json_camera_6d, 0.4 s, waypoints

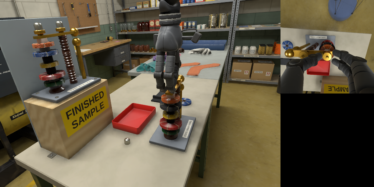R 97 -32 554, 8 91 41, -46 40 -79, 30, tips 0 -27 177, 15 25 178, -15 25 178. Base. Camera 1306, -8 -91 -41
{"arm": {"position": [0.097, -0.032, 0.554], "rotation": [0.883, 0.128, -0.451, -0.462, 0.401, -0.791], "gripper": 0.030, "thumb": [0.000, -0.027, 0.177], "index": [0.015, 0.025, 0.178], "middle": [-0.015, 0.025, 0.178]}, "base": [0.000, 0.000, 0.000]}

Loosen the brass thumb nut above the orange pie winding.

{"arm": {"position": [0.098, -0.031, 0.553], "rotation": [0.321, 0.372, -0.871, -0.943, 0.207, -0.259], "gripper": 0.030, "thumb": [0.000, -0.026, 0.177], "index": [0.015, 0.024, 0.178], "middle": [-0.015, 0.025, 0.178]}, "base": [0.000, 0.000, 0.000]}
